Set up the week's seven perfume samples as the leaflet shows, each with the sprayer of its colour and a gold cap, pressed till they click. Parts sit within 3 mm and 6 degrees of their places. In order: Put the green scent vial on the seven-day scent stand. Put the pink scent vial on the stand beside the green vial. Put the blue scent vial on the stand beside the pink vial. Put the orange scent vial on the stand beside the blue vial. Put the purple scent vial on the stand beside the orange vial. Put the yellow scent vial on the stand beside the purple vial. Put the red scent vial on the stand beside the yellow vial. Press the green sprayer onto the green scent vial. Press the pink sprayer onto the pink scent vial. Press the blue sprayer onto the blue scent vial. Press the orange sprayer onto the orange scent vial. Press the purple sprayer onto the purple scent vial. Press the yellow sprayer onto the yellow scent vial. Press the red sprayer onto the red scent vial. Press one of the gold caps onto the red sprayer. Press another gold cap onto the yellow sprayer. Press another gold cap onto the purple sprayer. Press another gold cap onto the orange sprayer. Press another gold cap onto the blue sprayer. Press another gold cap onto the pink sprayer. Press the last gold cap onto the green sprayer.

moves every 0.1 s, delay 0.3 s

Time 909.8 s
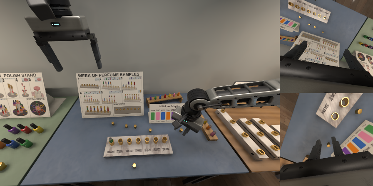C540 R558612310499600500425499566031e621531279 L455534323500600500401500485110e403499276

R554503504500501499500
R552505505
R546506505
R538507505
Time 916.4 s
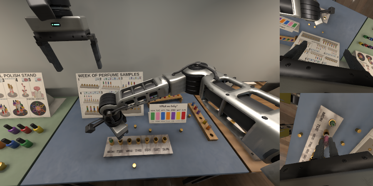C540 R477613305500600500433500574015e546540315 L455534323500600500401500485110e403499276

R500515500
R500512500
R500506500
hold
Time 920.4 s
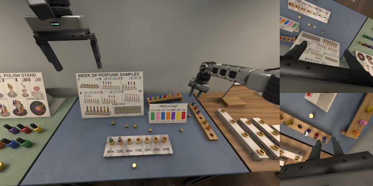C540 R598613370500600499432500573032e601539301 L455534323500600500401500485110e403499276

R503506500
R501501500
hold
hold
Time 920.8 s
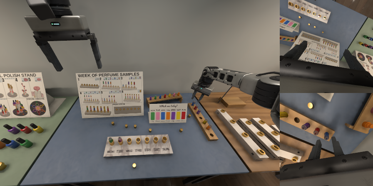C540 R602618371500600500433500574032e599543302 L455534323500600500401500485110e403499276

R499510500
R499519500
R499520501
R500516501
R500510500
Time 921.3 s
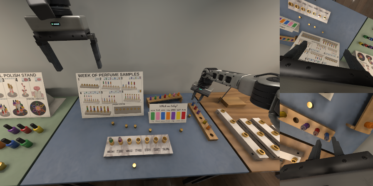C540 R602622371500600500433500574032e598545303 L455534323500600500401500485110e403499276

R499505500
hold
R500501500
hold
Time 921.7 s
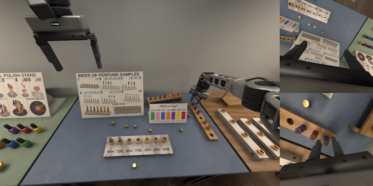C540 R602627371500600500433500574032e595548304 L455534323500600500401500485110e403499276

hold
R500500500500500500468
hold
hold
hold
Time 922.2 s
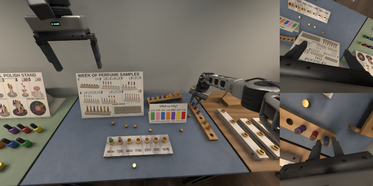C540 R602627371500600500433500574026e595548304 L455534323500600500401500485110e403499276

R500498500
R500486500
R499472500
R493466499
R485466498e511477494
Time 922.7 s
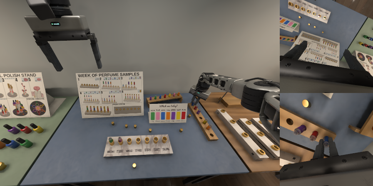C540 R602626371500600500433500574014e597547303 L455534323500600500401500485110e403499276

R472466497
R461467494
R457470489
R456472486500500501500
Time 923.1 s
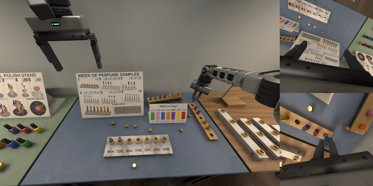C540 R597612371500600500433500574014e602538301 L455534323500600500401500485110e403499276

R457475482
R456479477
R456484474
R456488472e498490501
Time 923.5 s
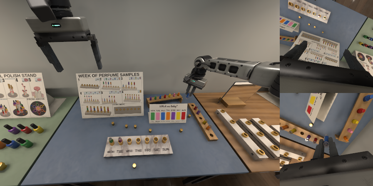C540 R578599366500600500433500574014e604531299 L455535323500600500401500485110e403499276

R455494471
R455500470
R455505469
R456508469
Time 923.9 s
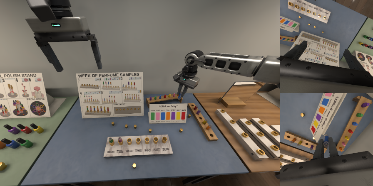C540 R559592354500600501433500574014e604527299 L455534323500600500401500485110e403499276

R456510470
R457511470
R457511469
R457512469e473502515
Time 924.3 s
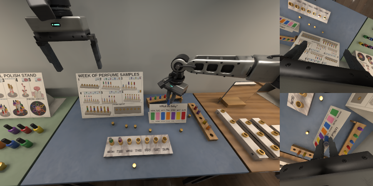C540 R539594341500600500433500574014e598528304 L455534323500600500401500485110e403499276

R457512469e469502515
R457512469e464505515
R457511469e462508514
R458510469e460508512
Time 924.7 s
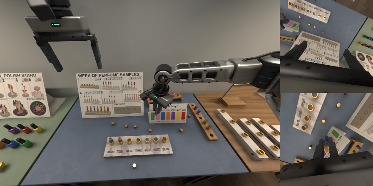C540 R520600327500600500433500574014e586530310 L455534323500600500401500485110e403500276

R460510470e459507509
R462508473
R470508479
R480509485
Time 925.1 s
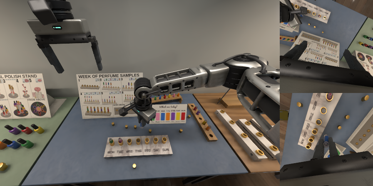C540 R501605313500600500433500574014e568533316 L455535323500600500401500485110e403500276

R491508492
R498505498
R500503500
hold
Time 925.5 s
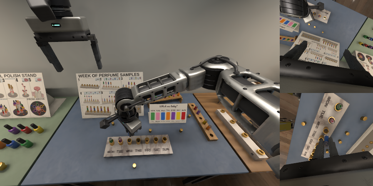C540 R489609305500600500433500574014e558536316 L455535323500600500401500485110e403499276

hold
hold
R500507501
R500514501
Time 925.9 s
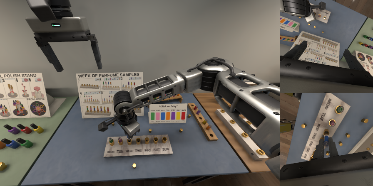C540 R489610305500600500433500574014e558536316 L455535323500600500401500485110e403499276

R500515500
R500514499
R500516499
R500517500
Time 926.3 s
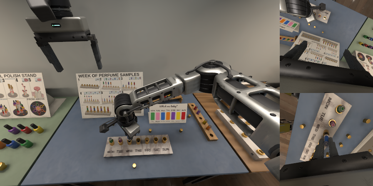C540 R489614305500600500433500574014e557539316 L455535323500600500401500485110e403499276

R500515501
R500512500
R500506500
hold
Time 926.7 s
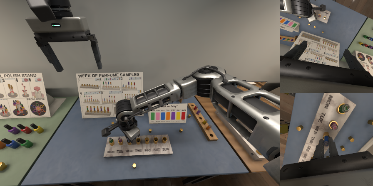C540 R489621305500600500433500574014e556543316 L455535323500600500401500485110e403499276

hold
R500500500500500500517
hold
hold
hold
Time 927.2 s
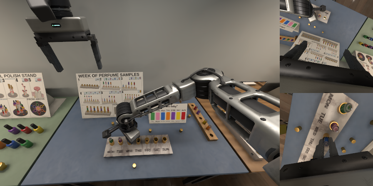C540 R489623305500600500433500574014e556544316 L455535323500600500401500485110e403499276

R500495500
R500485500
R504476501
R512472502
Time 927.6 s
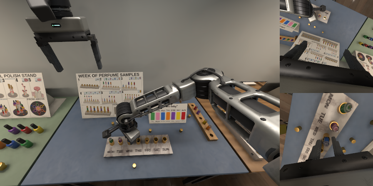C540 R489623305500600500433500574031e556543316 L455535323500600500401500485110e403499276

R526477504
R540489507500499500500
R549499508
R551502508
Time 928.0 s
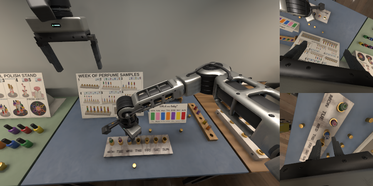C540 R493612306500600500433500574031e564537316 L455535323500600500401500485110e403499276

R550501508500499499500e549493484
R551501508e548492480
R551501508499499500500e547495475
R550501508499499500500e545497472
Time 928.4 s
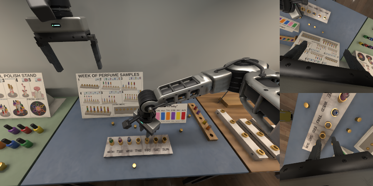C540 R514611309499600500432499573031e586534310 L455535323500600500401500485110e403499276

R551502508500499499500e542498469
R551503508e539499466
R551503508500499500500e536500464
R550502508e531500463
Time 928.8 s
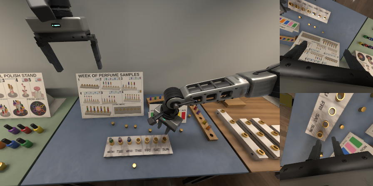C540 R536612312499600500431500572031e606533298 L455535323500600500401500485110e403500276

R550502507500499499500e527501463
R551503507e523502464
R551503507e519502465
R551503507500499500500e515502468
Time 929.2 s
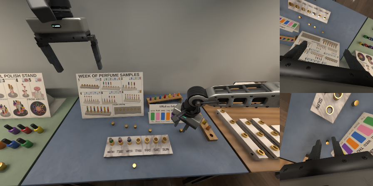C540 R559613315499600500430499571031e620533281 L455535323500600500401500485110e403500276

R550504508
R548504509500499499500
R544505510500498499500
R537506510
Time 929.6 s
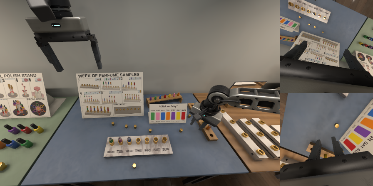C540 R582614318499600500429499570031e627534266 L455535323500600500401500485110e403500276

R528507508500498500500
R519508506
R511506504
R504503502
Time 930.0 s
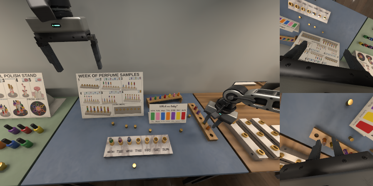C540 R600616322500600500427500569031e628534262 L455535323500600500401500485110e403500276

hold
hold
hold
R500509500
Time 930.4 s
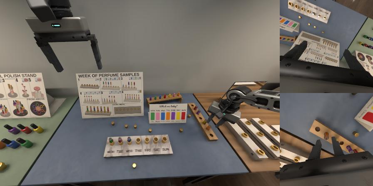C540 R604619324500600500427500568031e628535262 L455535323500600500401500485110e403500276

R500519500
R500520500
R500515500
R500510500
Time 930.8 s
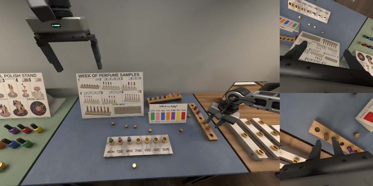C540 R604623324500600500427500568031e627535264 L455535323500600500401500485110e403500276

R500506499
hold
hold
hold
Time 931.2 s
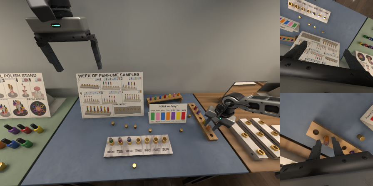C540 R604628324500600500427500568031e627536266 L455535323500600500401500485110e403499276

R500500500500500500468
hold
hold
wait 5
R500492500
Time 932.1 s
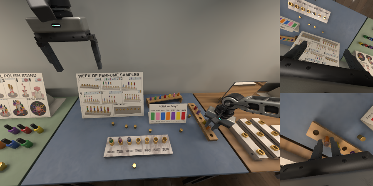C540 R604628324500600500427500568015e627536266 L455535323500600500401500485110e403500276

R500478500
R494472499
R482476496
R468483493
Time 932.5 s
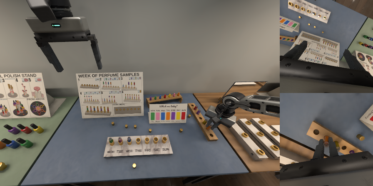C540 R604623324500600500427500568015e627535264 L455535323500600500401500485110e403500276

R456490492
R449494490e494497520
R447495490e491495526
R447495491e488496530
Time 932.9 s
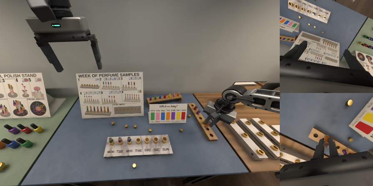C540 R591615321500600500427500568015e627535264 L455535323500600500401500485110e403500276

R447494491e485498533
R447494490e479497535
R447494491e475496538
R448495491e471498538
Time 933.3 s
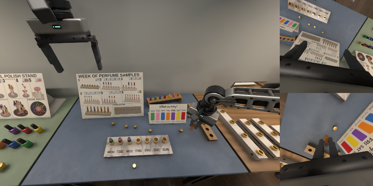C540 R567613317500600500427500568015e622533277 L455535323500600500401500485110e403500276

R448496490e466497538
R447496490e462500537
R447495490e459501534
R447496490e453500532
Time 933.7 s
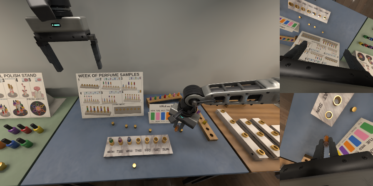C540 R544610313500600500427500568015e609531295 L455534323500600500401500485110e403499276

R447496491
R449496491
R451496491
R459498492
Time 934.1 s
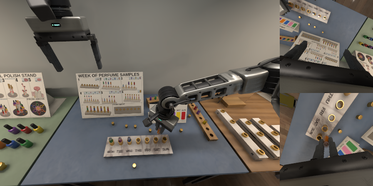C540 R520609309500600500427500568015e589532309 L455535323500600500401500485110e403500276

R469502494
R481504497
R493504499
R499503500
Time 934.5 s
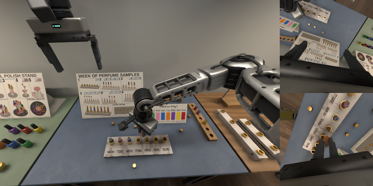C540 R502608305500600500427500568015e571534315 L455535323500600500401500485110e403500276

R501502500
hold
hold
hold
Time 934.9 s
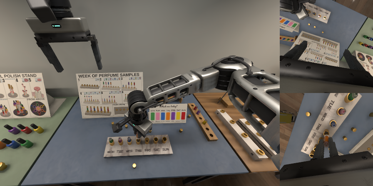C540 R500610305500600500427500568015e569535315 L455535323500600500401500485110e403500276

R500507501
R500514501
R500516500
R500515499
R500515500
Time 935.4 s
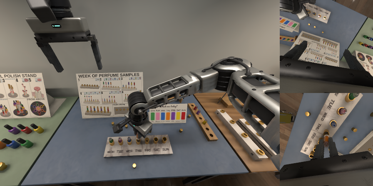C540 R500613305500600500427500568015e569536315 L455535323500600500401500485110e403500276

R500516500
R500515500
R500512500
R500507500
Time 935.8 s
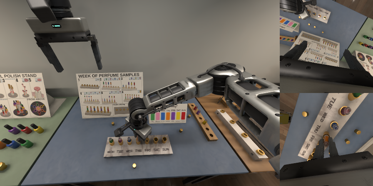C540 R500620305500600500427500568015e568541315 L455535323500600500401500485110e403500276

hold
hold
R500500500500500500517
hold
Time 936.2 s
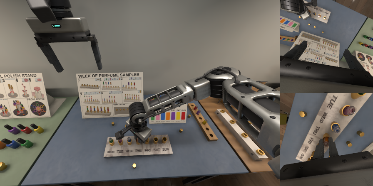C540 R500623305500600500427500568015e567542315 L455535323500600500401500485110e403500276

hold
hold
R500494500
R500484500
R506475503
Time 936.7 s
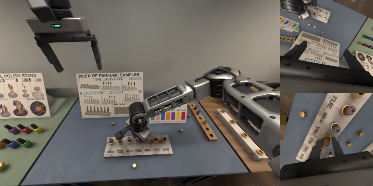C540 R500623305500600500427500568032e567542315 L455535323500600500401500485110e403500276

R516472506e518479498
R529478511
R542491515
R550500518
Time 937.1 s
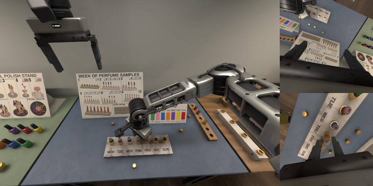C540 R502615306500600500427500568032e572536315 L455535323500600500401500485110e403500276

R552502519
R551501518
R551500518
R552501518500499499500e536495472
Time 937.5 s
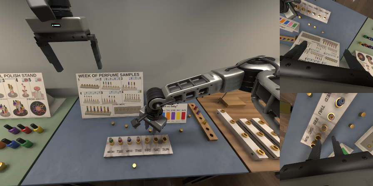C540 R521611313499600500427500568032e592533307 L455535323500600500401500485110e403499276

R552501518e533495471
R551501519e528498472
R551502519
R551503519
